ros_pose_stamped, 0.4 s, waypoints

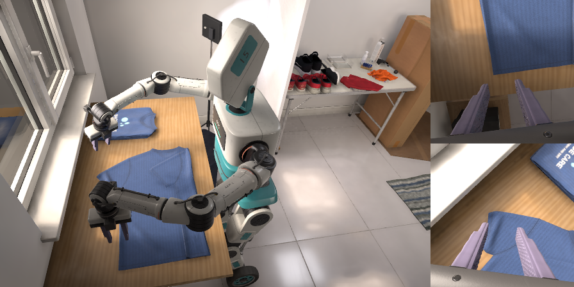R 648 -182 1016, 21 -32 -93, -84 -54 0, 50. L 577 285 975, 0 0 -100, -100 2 0, 47. Base. Camera 402 874 1951, -20 -71 -68, -97 23 5
right_pose: {position: {x: 0.6475, y: -0.1822, z: 1.0158}, orientation: {x: 0.861, y: -0.470, z: 0.169, w: 0.091}}
right_gripper: {position: 0.0501}
left_pose: {position: {x: 0.5772, y: 0.2845, z: 0.9751}, orientation: {x: -0.700, y: 0.715, z: 0.001, w: 0.000}}
left_gripper: {position: 0.0469}
base: {forward: 0.0000, left: 0.0000, turn_left: 0.000}

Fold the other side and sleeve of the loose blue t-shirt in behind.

right_pose: {position: {x: 0.6477, y: -0.1818, z: 0.9214}, orientation: {x: 0.861, y: -0.470, z: 0.169, w: 0.091}}
left_pose: {position: {x: 0.5772, y: 0.2846, z: 0.8800}, orientation: {x: -0.700, y: 0.715, z: 0.001, w: 0.000}}
